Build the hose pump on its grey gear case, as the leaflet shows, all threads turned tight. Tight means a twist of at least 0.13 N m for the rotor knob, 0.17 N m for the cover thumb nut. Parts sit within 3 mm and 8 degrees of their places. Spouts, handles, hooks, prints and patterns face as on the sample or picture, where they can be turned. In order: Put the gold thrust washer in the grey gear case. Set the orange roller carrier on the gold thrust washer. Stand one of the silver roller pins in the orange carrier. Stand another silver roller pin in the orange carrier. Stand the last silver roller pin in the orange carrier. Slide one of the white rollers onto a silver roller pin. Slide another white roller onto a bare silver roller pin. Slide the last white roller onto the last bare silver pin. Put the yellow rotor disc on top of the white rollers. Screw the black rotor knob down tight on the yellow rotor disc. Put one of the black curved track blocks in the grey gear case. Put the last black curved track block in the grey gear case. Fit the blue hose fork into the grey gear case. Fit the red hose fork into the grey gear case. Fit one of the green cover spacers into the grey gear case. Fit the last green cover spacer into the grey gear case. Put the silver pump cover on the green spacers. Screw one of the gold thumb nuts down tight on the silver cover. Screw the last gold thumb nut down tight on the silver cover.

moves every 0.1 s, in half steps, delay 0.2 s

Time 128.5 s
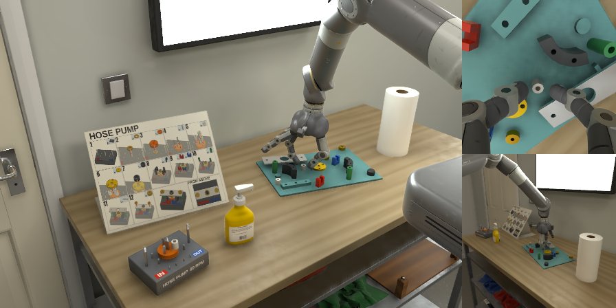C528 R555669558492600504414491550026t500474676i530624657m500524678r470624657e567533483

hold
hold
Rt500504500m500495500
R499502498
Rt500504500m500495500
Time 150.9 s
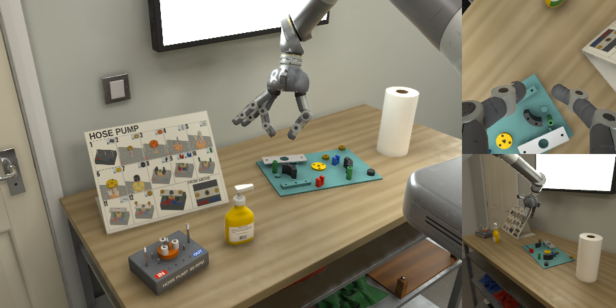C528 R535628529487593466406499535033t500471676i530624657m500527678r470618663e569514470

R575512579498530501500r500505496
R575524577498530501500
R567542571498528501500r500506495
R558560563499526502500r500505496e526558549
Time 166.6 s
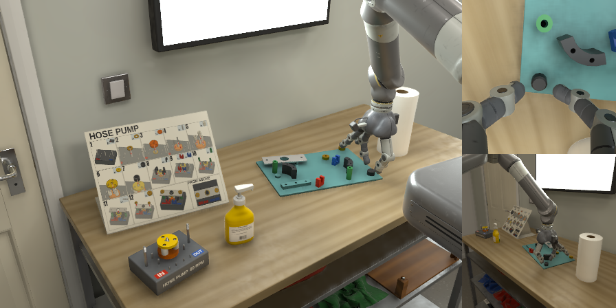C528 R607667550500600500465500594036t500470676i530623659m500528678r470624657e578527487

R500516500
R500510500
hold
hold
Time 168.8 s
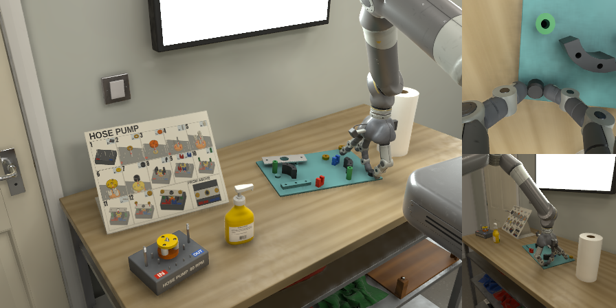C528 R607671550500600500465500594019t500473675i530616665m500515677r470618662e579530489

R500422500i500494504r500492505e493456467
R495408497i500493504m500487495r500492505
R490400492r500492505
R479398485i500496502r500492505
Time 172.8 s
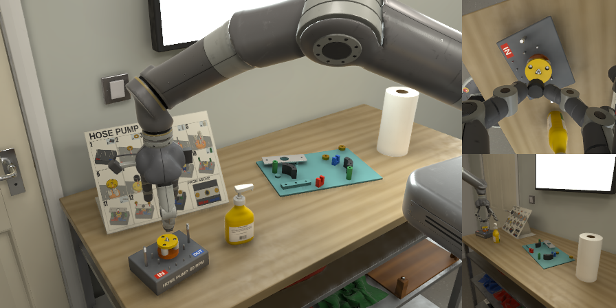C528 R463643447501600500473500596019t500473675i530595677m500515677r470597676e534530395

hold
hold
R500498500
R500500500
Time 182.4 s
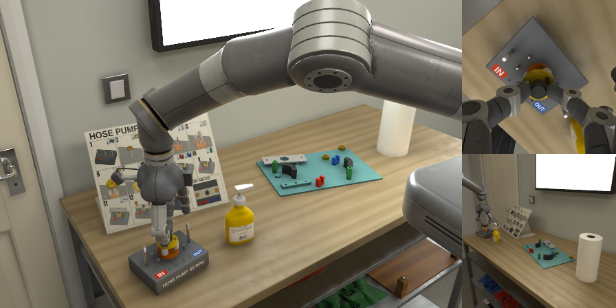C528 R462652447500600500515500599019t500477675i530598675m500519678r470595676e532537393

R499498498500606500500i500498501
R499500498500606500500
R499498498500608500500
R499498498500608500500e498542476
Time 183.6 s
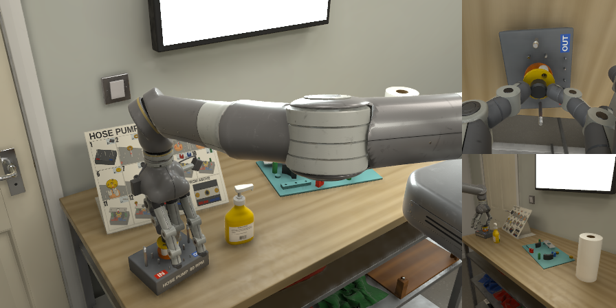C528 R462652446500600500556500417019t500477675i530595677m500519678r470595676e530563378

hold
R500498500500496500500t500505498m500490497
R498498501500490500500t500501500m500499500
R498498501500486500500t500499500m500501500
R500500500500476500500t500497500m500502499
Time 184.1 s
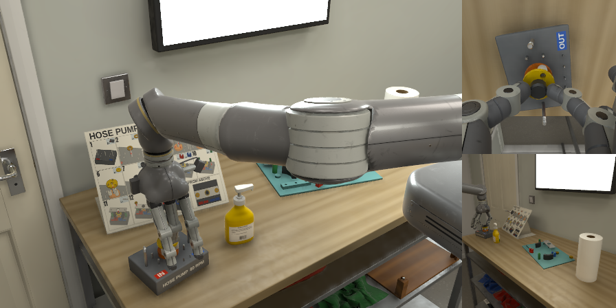C528 R462652446500600500552500415019t500477675i530595677m500519678r470595676e530563377

R500500500500444500500t500496500m500503499e501482504
R502500501500414500500
R502498501500400500500t500499500
R502500501500398500500i500515492m500502500r500514493e500464515
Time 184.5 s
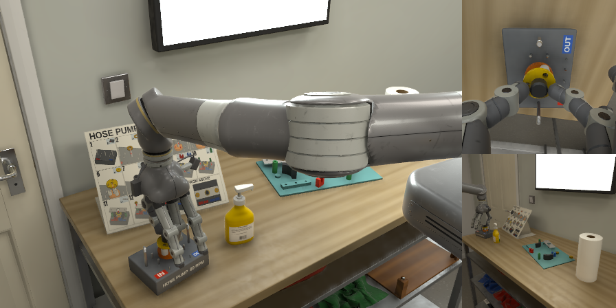C528 R462652446500600500571500430025t500474676i530595677m500522678r470595676e530561378

R500500500500398500500i500522487r500520489
R500500500500398500500i500521486r500520488
R500498500500398500500i500514490r500515489
R501498502500400500500i500509492r500510492e501468520
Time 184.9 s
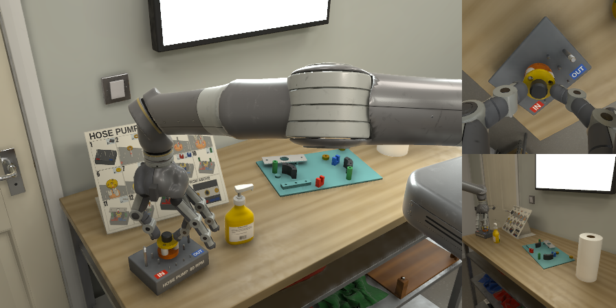C528 R462652446500600500600500500029t500473676i530607670m500525678r470607670e530553381

R500498500500400500500i500506495r500507494
R502500499500398500500
R502498499500398500500i500505496
R500498500500398500500r500501499e503468528
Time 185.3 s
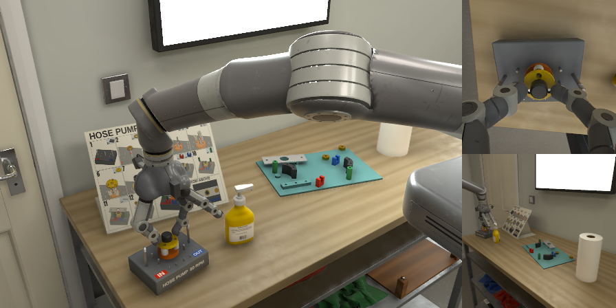C528 R462652446500600500571500570029t500473676i530621660m500525678r470622659e531545386

R500500500500400500500i500502498
R500500500500400500500
R500498500500398500500e504474530
R502498501500398500500
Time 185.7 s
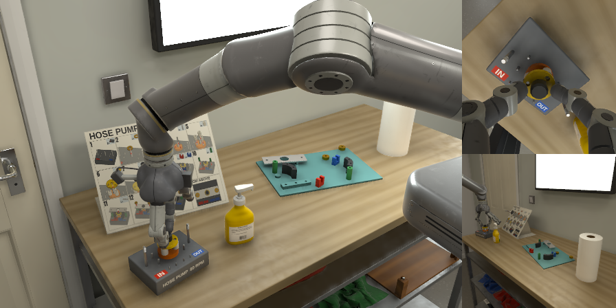C528 R462652446500600500501500600029t500473676i530625657m500525678r470624657e532537393

R502500499499400498500
R500500500499400498500
R501500502500398500500e505480534
R500498500500398500500
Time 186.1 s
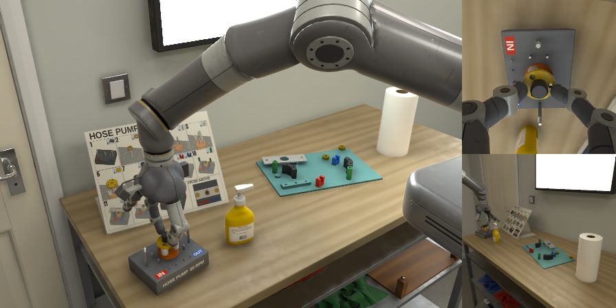C528 R462652446500600500430500571029t500473676i530624657m500525678r470624657e533531400

R502498499500400500500
R501500502500400500500
R501500502500400500500e505488534
R500498500500400500500
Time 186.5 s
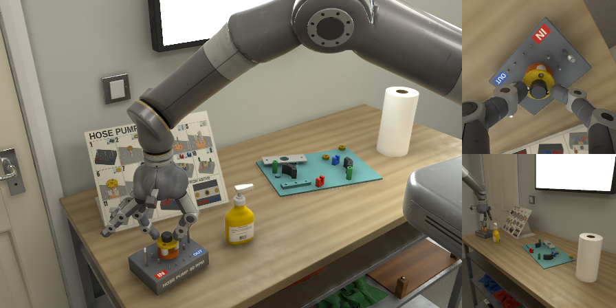C528 R462652446500600500400500501029t500473676i530624657m500525678r470624657e534527408

R501500498499398498500
R500500500500398500500
R501500502500400500500e507494533
R502498499500400500500
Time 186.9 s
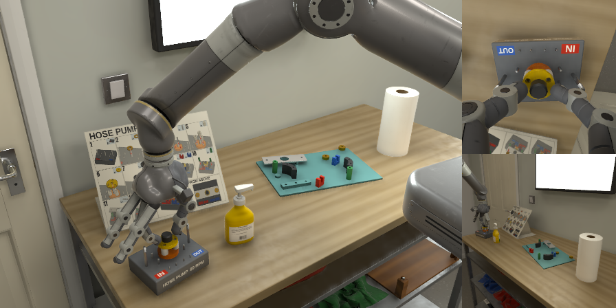C528 R462652446500600500428500430029t500473676i530624657m500525678r470624657e536524417

R499500498500398500500
R501500502500406500500
R501500502499444498500
R500498500500482500500
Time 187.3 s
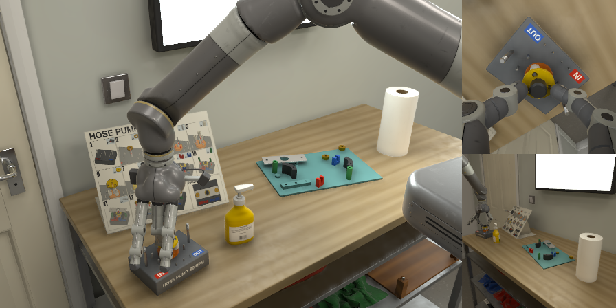C528 R462652446500600500499500400029t500473676i530624657m500525678r470624657e538523425

R499500498500498500500
hold
hold
hold
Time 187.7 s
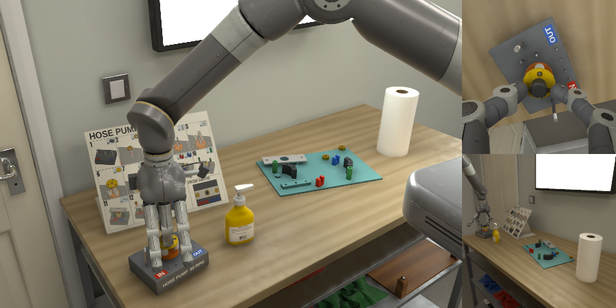C528 R462652446500600500525500403029t500473676i530624657m500525678r470624657e538523428

hold
R500500500500504500500t500505500m500494500
R501500502500508500500
R500500500500514500500t500505500m500494500e497500490
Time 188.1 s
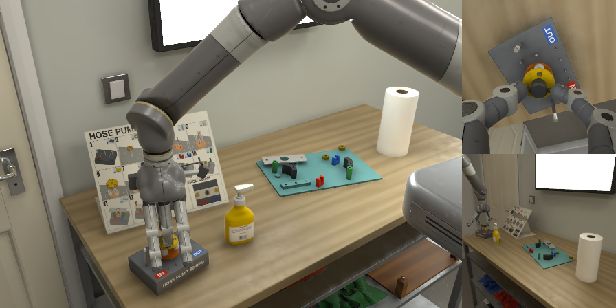C528 R462652446500600500524500403029t500473676i530624657m500525678r470624657e538523428

R502498499500522500500t500501500m500499500
R502500499500554500500t500503499i500499501m500493497r500499501
R500500500500586500500t500507497i500494505m500487495r500493506
R500500500500600500500t500510496i500493506m500483493e493504460
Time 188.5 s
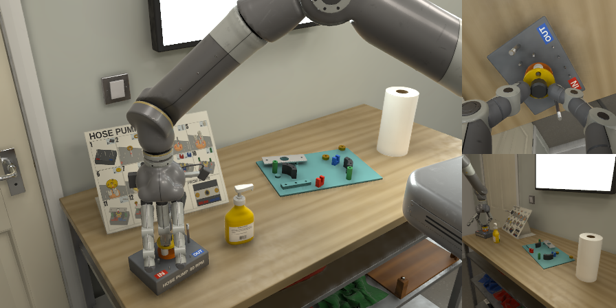C528 R462652446500600500508500400022t500477676i530624657m500521679r470624657e538523426

R500500500500600500500i500492506r500492506
R500498500500600500500t500510497i500492506m500483494r500492506
R500498500500602500500i500492506m500484494r500492506
R500498500500602500500i500492505r500492505e495510458
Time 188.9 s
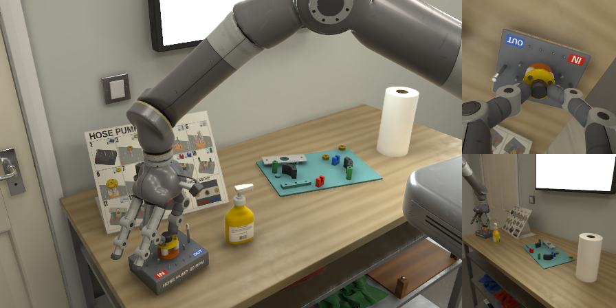C528 R462652446500600500437500422019t500478675i530616664m500520678r470616664e536524419

R500498500501602502500i500492505r500492505
R500500500500600500500i500492505r500492505
R500498500500600500500i500492505r500492505
R500498500500602500500i500492504r500493504e495518458
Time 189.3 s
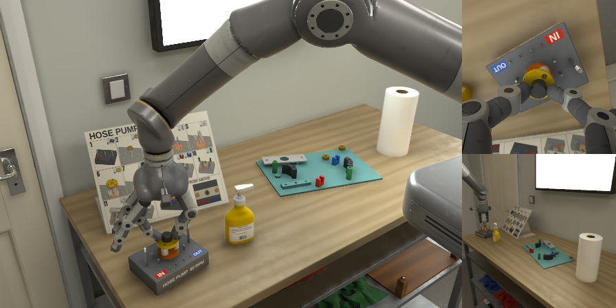C528 R462652446500600500401500489019t500478676i530607670m500520678r470606670e535526411

R502500499500602500500
R502500499500602500500
R502500499500602500500i500496501r500498501
R500498500502600499500
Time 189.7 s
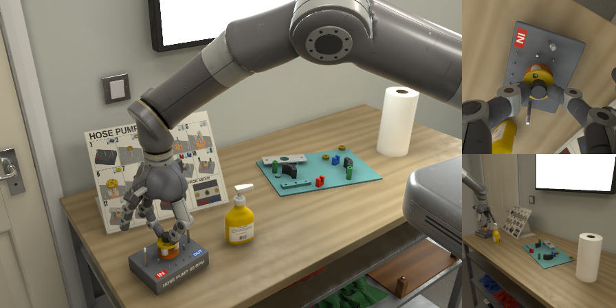C528 R462652446500600500422500563019t500478676i530598675m500520678r470599675e533530402

R500498500500600500500e495530460
R502498499500602500500
R502500499500602500500
R500500500500600500500
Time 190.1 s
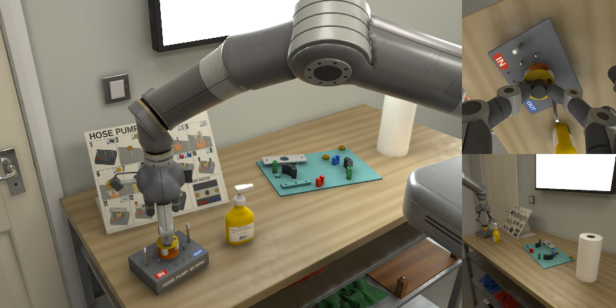C528 R462652446500600500479500598019t500478676i530594676m500520678r470598675e532536395

R500498500500602500500
R500500500502602499500e498536469
R502500499502600499500
R500498500500602500500e499538473
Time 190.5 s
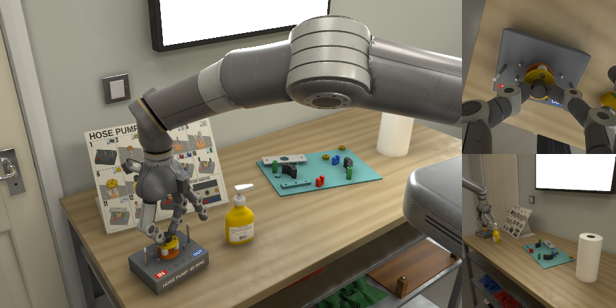C528 R462652447500600500562500578019t500478676i530594676m500520678r470598676e531542389

R500500500500602500500
R500500500500602500500
R500500500500602500500
R500500500500602500500e501544479
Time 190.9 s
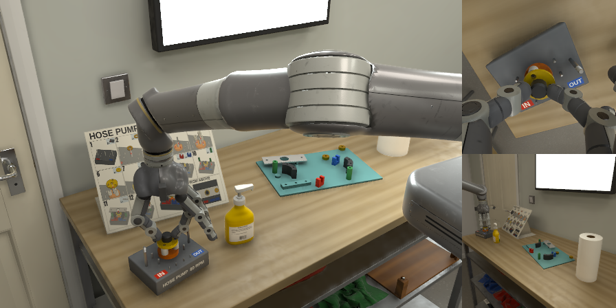C528 R462652446500600500598500521019t500478676i530594676m500520678r470598676e530551383

R500500500500600500500
R500500500500600500500
R500500500500594500500
R500498500500558500500
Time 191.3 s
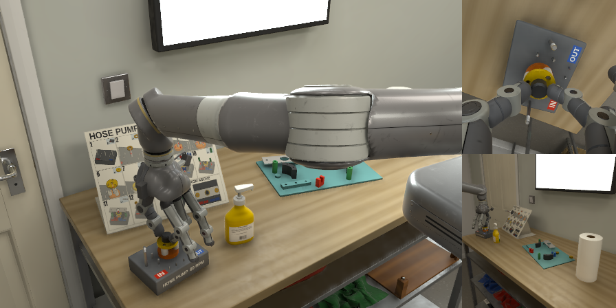C528 R462652446500600500579500438019t500478676i530594676m500520678r470598676e530559379

R500500500500520500500
hold
hold
R500498500500496500500t500508497m500488496
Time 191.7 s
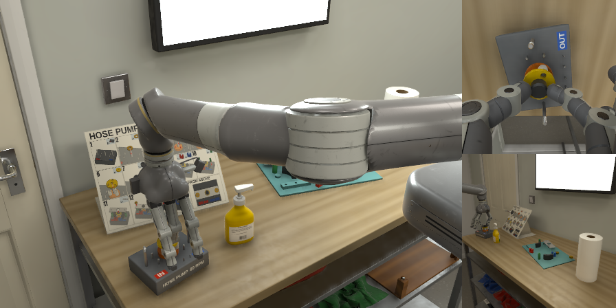C528 R462652446500600500552500414019t500478676i530594676m500520678r470598676e530564377

R500498500500492500500t500503499m500496499
R500500500500486500500t500499500m500501500
R500500500500476500500t500498500m500502500
R500500500500444500500t500497500m500503500e501484504
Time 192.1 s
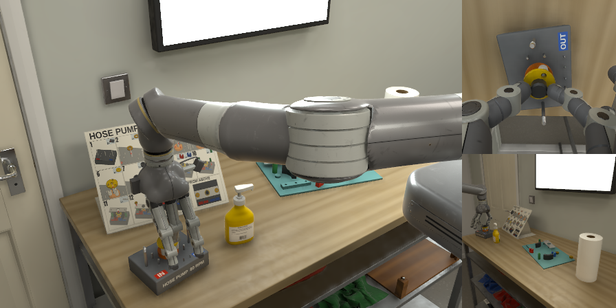C528 R462652446500600500555500417020t500477676i530594676m500521678r470598676e530563377

R500500500500412500500t500497500
R502498499500400500500i500504498r500503498
R502498501500396500500i500510495m500501500r500509495
R501500502500396500500t500499500i500516492r500516490e500466516
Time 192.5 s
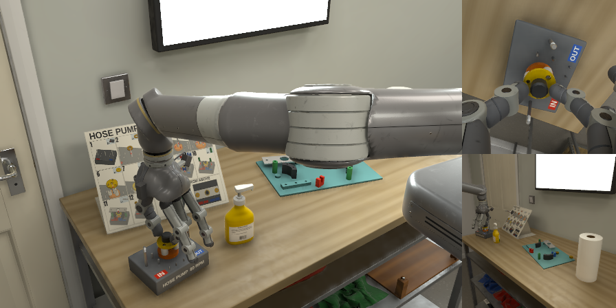C528 R462652446500600500589500453026t500474676i530594676m500524678r470598676e530559379

R500500500500396500500i500520488r500516490
R500500500500396500500m500501500r500516489
R500498500500396500500i500512491r500511491
R500498500500396500500i500509493r500507494e503466520
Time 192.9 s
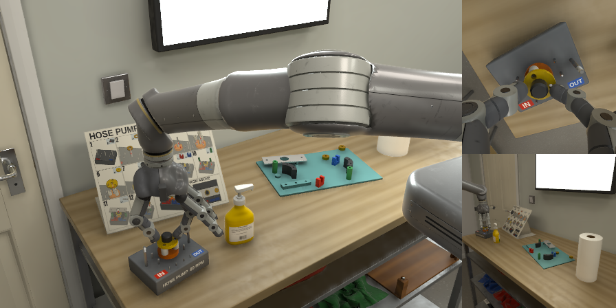C528 R462652446500600500595500531028t500473676i530613666m500524678r470614665e530551383

R502498499500396500500r500504496
R502500499500396500500
R501500502500396500500
R500498500500398500500i500501499r500501499e503472528
